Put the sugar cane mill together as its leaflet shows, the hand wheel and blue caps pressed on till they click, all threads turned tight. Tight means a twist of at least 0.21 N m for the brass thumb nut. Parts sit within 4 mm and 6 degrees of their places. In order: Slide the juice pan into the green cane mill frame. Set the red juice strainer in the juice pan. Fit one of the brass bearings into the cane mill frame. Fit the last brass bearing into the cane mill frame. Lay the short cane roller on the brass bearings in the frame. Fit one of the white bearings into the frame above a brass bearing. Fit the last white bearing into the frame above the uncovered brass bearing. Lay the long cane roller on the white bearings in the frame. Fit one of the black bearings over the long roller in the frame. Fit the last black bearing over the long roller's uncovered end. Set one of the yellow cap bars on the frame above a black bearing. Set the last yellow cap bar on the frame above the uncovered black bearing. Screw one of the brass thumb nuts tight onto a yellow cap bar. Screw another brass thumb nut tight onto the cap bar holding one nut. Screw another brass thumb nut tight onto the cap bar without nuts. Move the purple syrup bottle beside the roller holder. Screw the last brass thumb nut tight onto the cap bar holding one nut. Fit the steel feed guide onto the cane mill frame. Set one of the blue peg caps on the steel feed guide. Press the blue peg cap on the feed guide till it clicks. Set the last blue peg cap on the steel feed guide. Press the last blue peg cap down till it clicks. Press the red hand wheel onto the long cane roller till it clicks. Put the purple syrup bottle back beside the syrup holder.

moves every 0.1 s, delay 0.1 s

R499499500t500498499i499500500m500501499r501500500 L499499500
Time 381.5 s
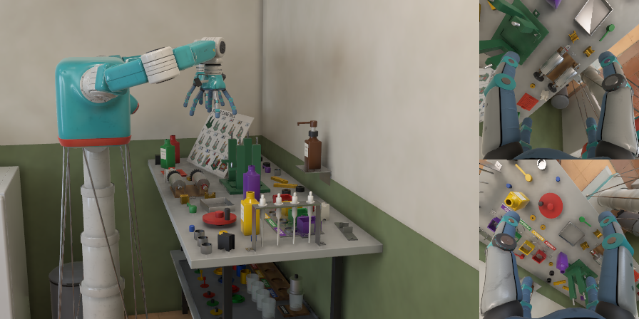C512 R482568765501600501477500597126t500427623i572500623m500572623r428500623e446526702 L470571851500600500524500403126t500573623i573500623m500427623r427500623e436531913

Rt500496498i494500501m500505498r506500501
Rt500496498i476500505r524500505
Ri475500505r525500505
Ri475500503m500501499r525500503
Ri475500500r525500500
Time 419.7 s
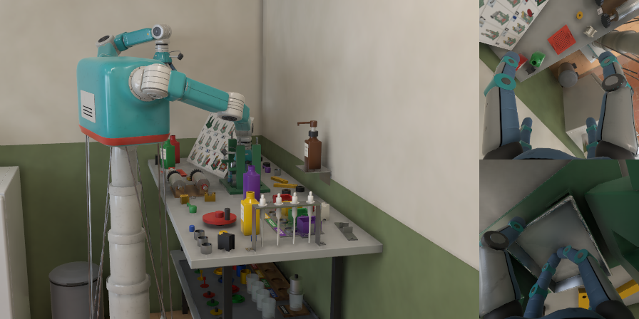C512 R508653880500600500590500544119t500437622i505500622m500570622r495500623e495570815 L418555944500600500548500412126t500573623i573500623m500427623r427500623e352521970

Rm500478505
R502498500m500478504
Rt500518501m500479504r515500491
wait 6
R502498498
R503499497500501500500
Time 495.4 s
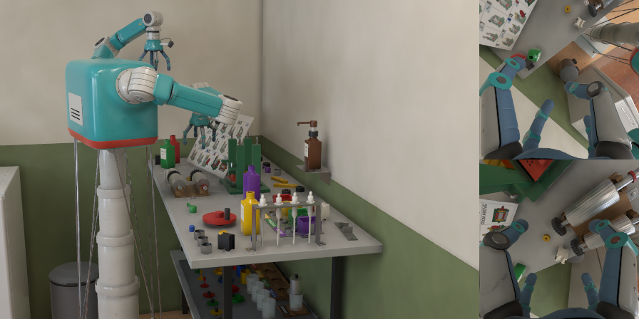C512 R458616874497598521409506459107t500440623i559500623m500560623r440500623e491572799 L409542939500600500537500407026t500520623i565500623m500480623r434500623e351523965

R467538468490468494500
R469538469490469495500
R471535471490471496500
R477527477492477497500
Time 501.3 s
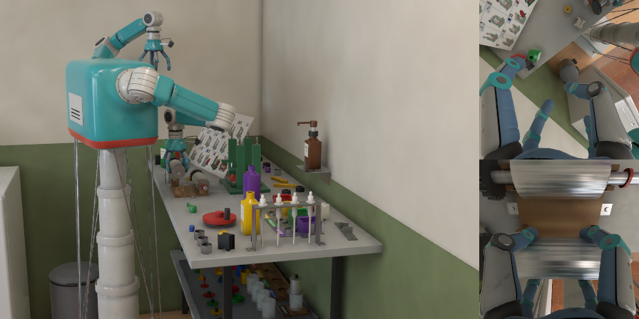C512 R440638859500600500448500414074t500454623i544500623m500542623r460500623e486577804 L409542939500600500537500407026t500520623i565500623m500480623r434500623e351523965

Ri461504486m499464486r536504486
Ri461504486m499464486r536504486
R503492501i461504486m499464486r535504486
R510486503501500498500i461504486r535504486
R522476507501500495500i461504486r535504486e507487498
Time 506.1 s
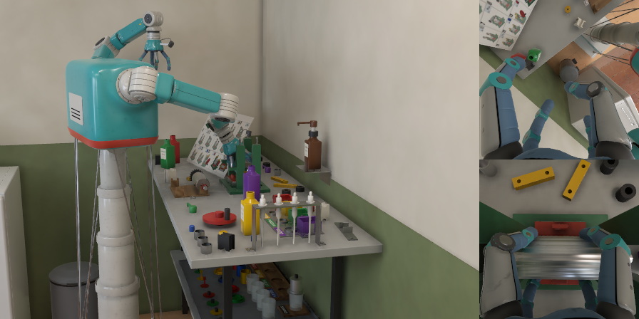C512 R507640880548586513458536417074t500454623i544500623m500541623r460500623e489569805 L409542939500600500537500407026t500520623i565500623m500480623r434500623e351523965

Ri461507486m498463486r537507485
Ri460507486m498463486r537507485
R498497499i460508486m498463486r537507485
R498499499t500515498i469502491m499471491r529502490
Rt500505500i489502499m499489499r510502499
Rt500499500i501500500m500501500r499500500
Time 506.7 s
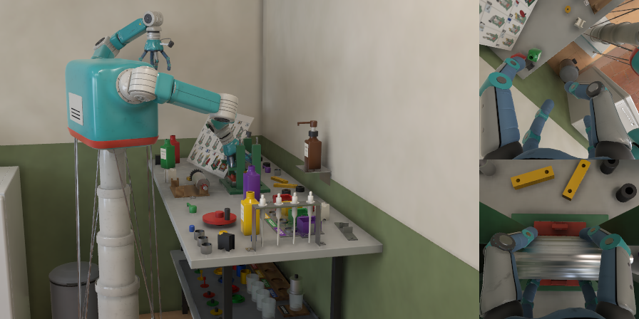C512 R507640880549586513458536417076t500453623i545500623m500542623r459500623e489569805 L409542939500600500537500407026t500520623i565500623m500480623r434500623e351523965

Rt500498500i502500500m500502500r498500500
Rt500497500i502500500m500503500r497500500
Rt500496500i503500500m500503500r497500500
Rt500492500i507500500m500511500r488500500
Rt500492500i507500500r487500500
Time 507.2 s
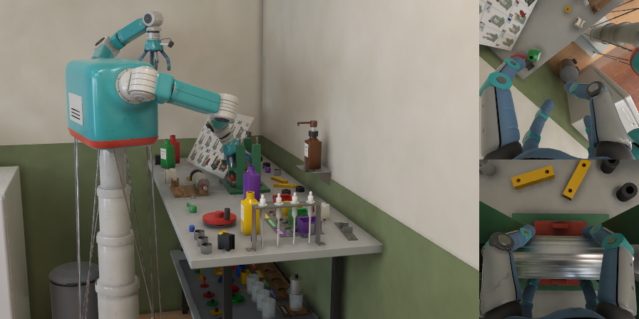C512 R507640880548586514458537417083t500449623i549500623m500546623r455500623e489570805 L409542939500600500537500407026t500520623i565500623m500480623r434500623e351523965

Rt500497500i507500500m500507500r492500500
Rt500502500i502500500
Ri499500500
Rr501500500
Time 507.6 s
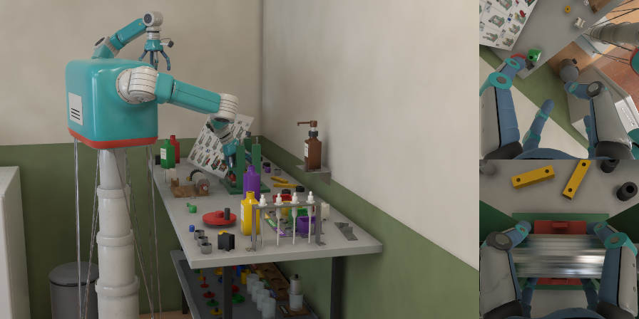C512 R507640880548586514458537417096t500445623i556500623m500554623r446500623e489570805 L409542939500600500537500407026t500520623i565500623m500480623r434500623e351523965

hold
hold
hold
R500499500
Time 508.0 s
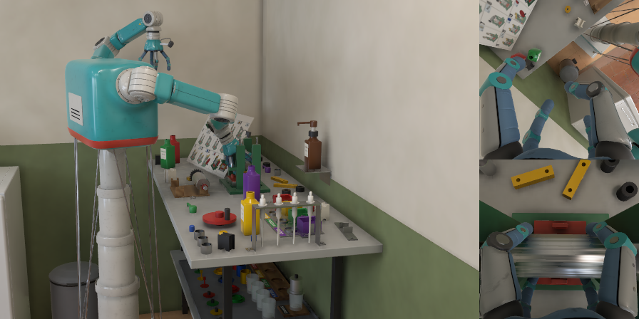C512 R507640880548586514458537417094t500446623i554500623m500554623r446500623e489570805 L409542939500600500537500407026t500520623i565500623m500480623r434500623e351523965

hold
R500499500
hold
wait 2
R499491500
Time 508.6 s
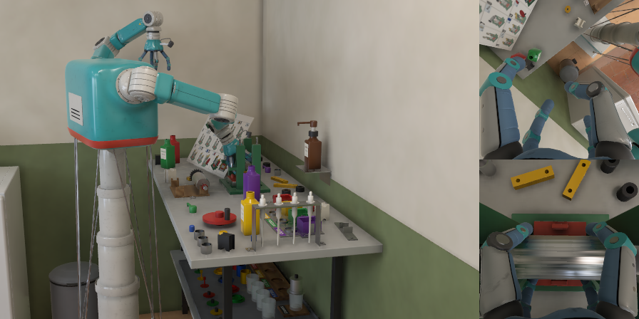C512 R507640880548586513458537417094t500446623i554500623m500554623r446500623e489570805 L409542939500600500537500407026t500520623i565500623m500480623r434500623e351523965

R499482500
R500474499
R500470499
R500472500
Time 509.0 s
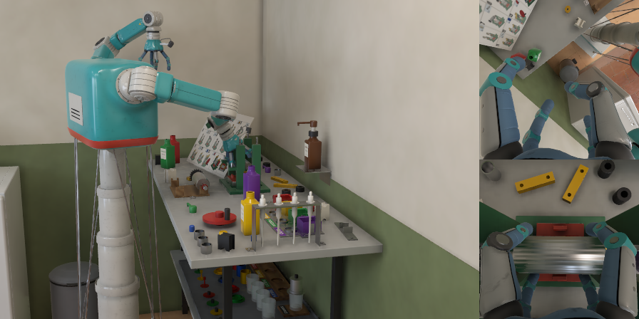C512 R507633880548586514458537417095t500446623i554500623m500554623r446500623e492565803 L409542939500600500537500407026t500520623i565500623m500480623r434500623e351523965

R500478500
R499488500
hold
hold
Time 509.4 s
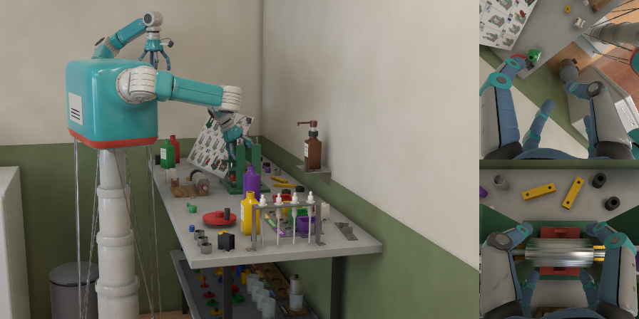C512 R507625880548586514458537417095t500446623i554500623m500554623r446500623e493561803 L409542939500600500537500407026t500520623i565500623m500480623r434500623e351523965

hold
R490498497
R478498494
R463499491
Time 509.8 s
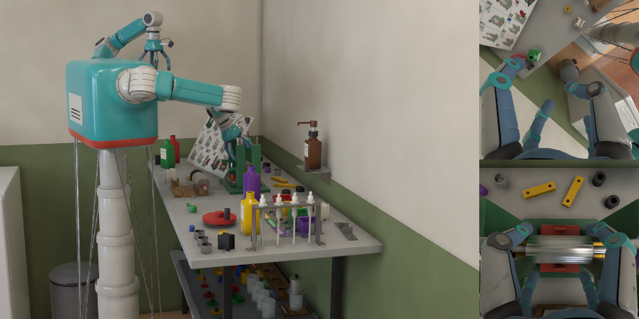C512 R501625878549586514458537417095t500446623i554500623m500554623r446500623e493562803 L409542939500600500537500407026t500520623i565500623m500480623r434500623e351523965

R451499488
R443499486
R441499487
R442501491501501503500
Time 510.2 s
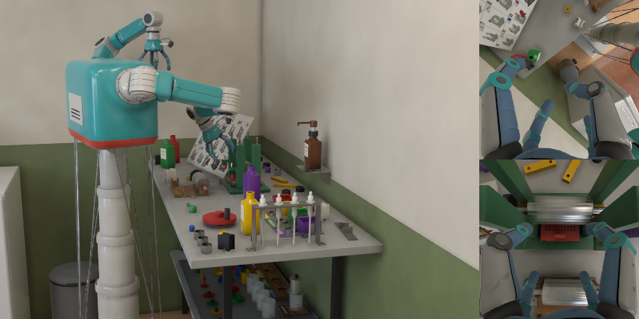C512 R480625874548586514458537417095t500446623i554500623m500554623r446500623e491564805 L409542939500600500537500407026t500520623i565500623m500480623r434500623e351523965

R444504497502502508500
R448510509504504516500
R453516521506505522500
R456520529507506527500
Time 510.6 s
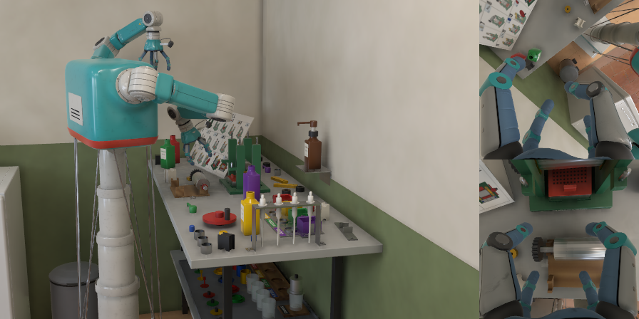C512 R457630877530594517447531421095t500446623i554500623m500554623r446500623e484573810 L409542939500600500537500407026t500520623i565500623m500480623r434500623e351523965

R457522532506507530500
R458522532505508530500
R461521530504507528500
R470516523503505522500
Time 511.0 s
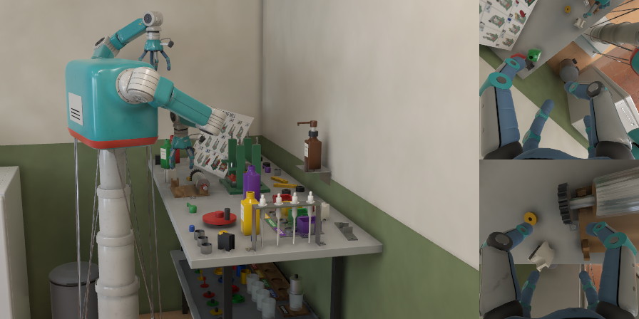C512 R438640891490597523429509430095t500446623i554500623m500554623r446500623e475585813 L409542939500600500537500407026t500520623i565500623m500480623r434500623e351523965

R480510515502504515500
R490504507501502507500
hold
R499498500
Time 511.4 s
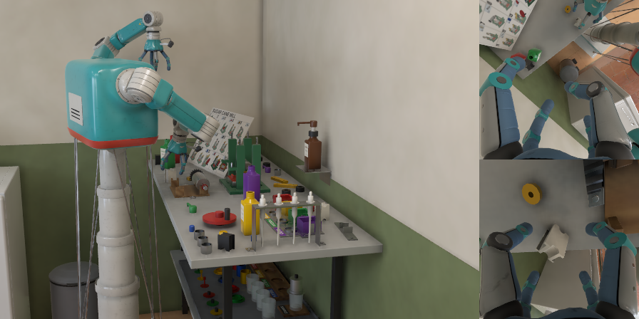C512 R433643895477594525426500433095t500446623i554500623m500554623r446500623e470589814 L409542939500600500537500407026t500520623i565500623m500480623r434500623e351523965

R500498499500500500500
Rt500493500i491500500m500510500r489500500
Rt500487500i480500501m500511500
R499499500t500479495i490500504m500521495
Rt500474490i477500497m500523491
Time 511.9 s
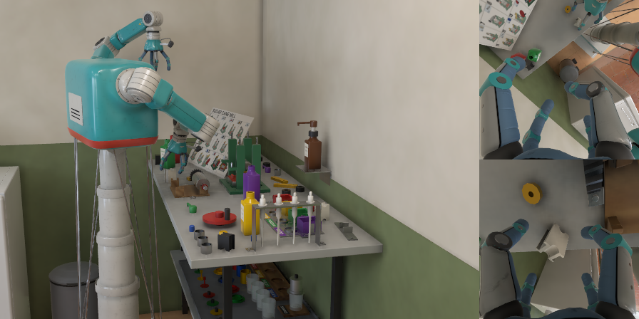C512 R433643895477594525426500433118t500434623i541500624m500565623r437500624e470589814 L409542939500600500537500407026t500520623i565500623m500480623r434500623e351523965

Rt500476489i477500495m500523490
Rt500483491i477500494m500517491
Rt500489494i481500494m500512494
Rt500491493i483500494m500509494
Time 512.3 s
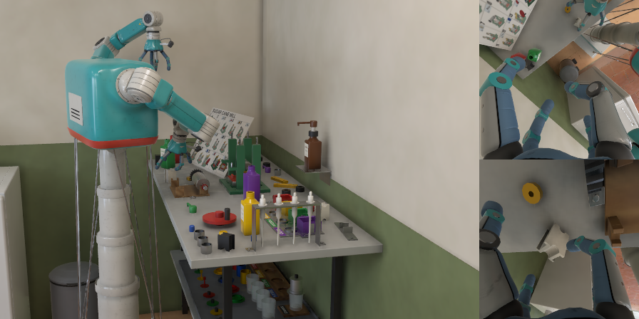C512 R433643895477594525426500433126t500408611i516500619m500590612r436500624e470589814 L409542939500600500537500407026t500520623i565500623m500480623r434500623e351523965

Rt500491494i484500494m500508496
Rt500495495i485500493m500507495
Ri485500493
Ri486500492
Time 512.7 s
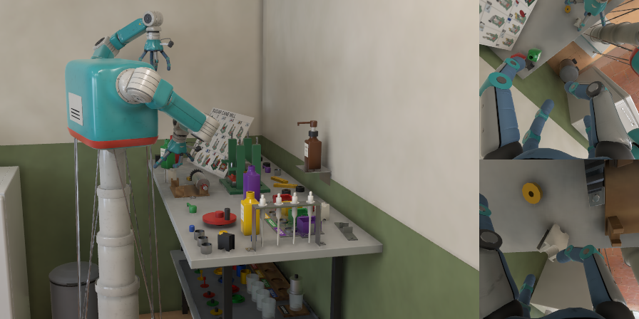C512 R433643895477594525426500433126t500402606i501500613m500597608r436500624e470589814 L409542939500600500537500407026t500520623i565500623m500480623r434500623e351523965

Rm500502498
Ri494500496m500504496
hold
Rm500503497
hold
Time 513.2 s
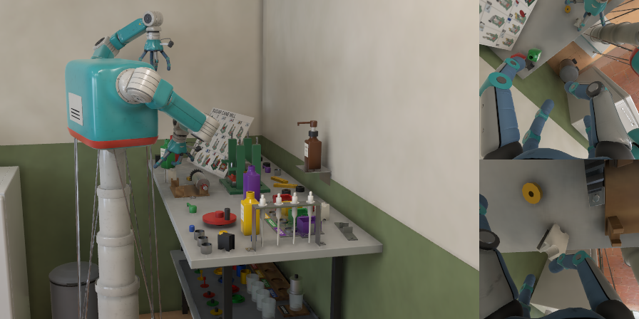C512 R433643895477594525426500433126t500402606i491500607m500597608r436500624e470589814 L409542939500600500537500407026t500520623i565500623m500480623r434500623e351523965

hold
R500503499m500503497
R501507499
R502513499500501500500
R502517499m500503497
R500519499
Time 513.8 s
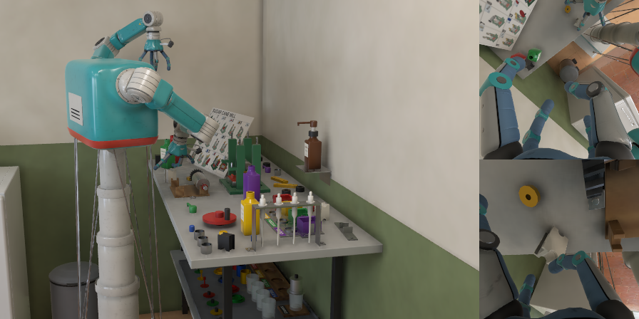C512 R434648895477594525426500433126t500402606i491500607m500599605r436500624e469591813 L409542939500600500537500407026t500520623i565500623m500480623r434500623e351523965

R499517500
R498511502
R497506502
R497503502
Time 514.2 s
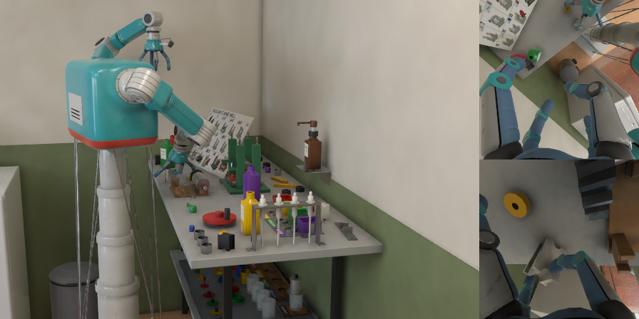C512 R433654896477594525426500433126t500402606i491500607m500601603r436500624e467593814 L409542939500600500537500407026t500520623i565500623m500480623r434500623e351523965

R498501501
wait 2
Rr503500500
Rr509500502
Rr509500502
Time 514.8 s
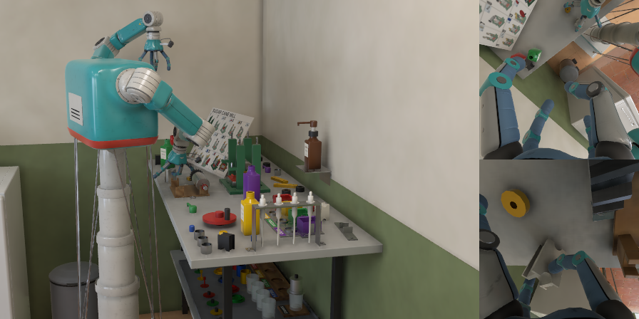C512 R433655896478594525426500433126t500402606i491500607m500601603r437500624e466593814 L409542939500600500537500407026t500520623i565500623m500480623r434500623e351523965

Rr509500502
Rr509500501
Rr509500501
Rr509500501
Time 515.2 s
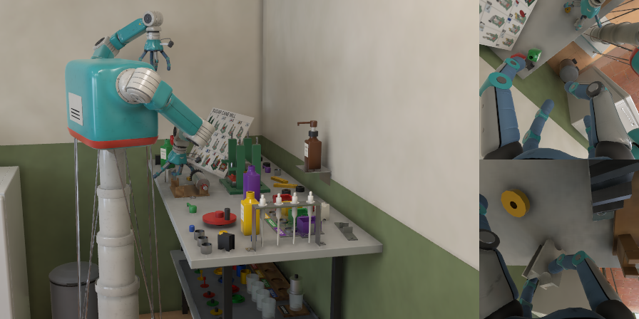C512 R433655896478594525426500433126t500402606i491500607m500601603r447500626e466593814 L409542939500600500537500407026t500520623i565500623m500480623r434500623e351523965

Rr508500500
Rr506500500
Ri499500499r506500500
Rr508500500
Ri498500498r509500500
R499498500
R500494500i497500497
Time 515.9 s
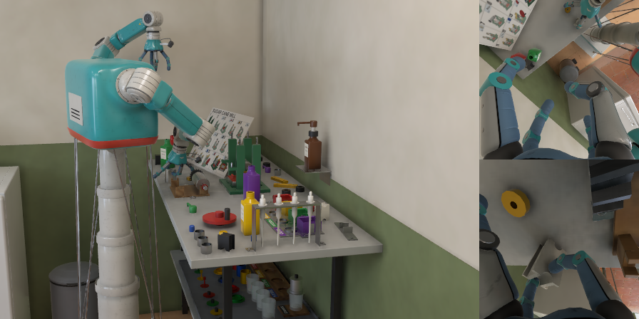C512 R433655896478594525426500433126t500402606i491500607m500601603r454500626e466593814 L409542939500600500537500407026t500520623i565500623m500480623r434500623e351523965

R500489500i496500496
R500483499
R499478499
R500480500
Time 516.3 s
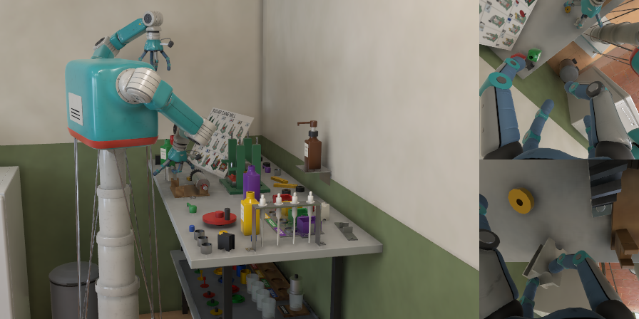C512 R433650896478594525426500433126t500402606i491500607m500601603r454500626e468591814 L409542939500600500537500407026t500520623i565500623m500480623r434500623e351523965

R499485500
R499492499
hold
hold
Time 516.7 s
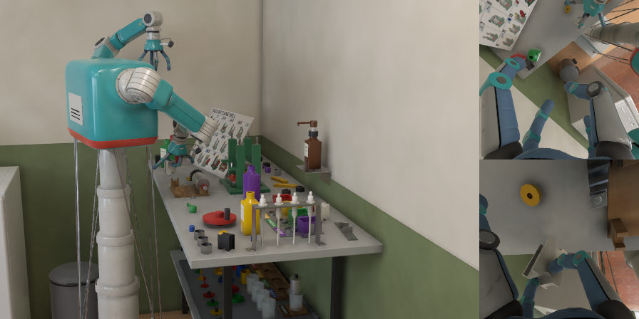C512 R433645896478594525426500433126t500402606i491500607m500601603r454500626e470589814 L409542939500600500537500407026t500520623i565500623m500480623r434500623e351523965

hold
R506493497500501500500
R515486492500503500500
R526476486500505500500
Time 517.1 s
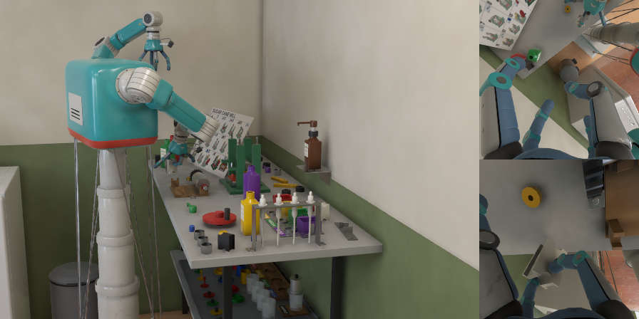C512 R436642894478594525424500435126t500402606i491500607m500601603r454500626e472589812 L409542939500600500537500407026t500520623i565500623m500480623r434500623e351523965

R535469481500506500500
R541465478500507500500
R541463478500508500500
R543461477500508500500
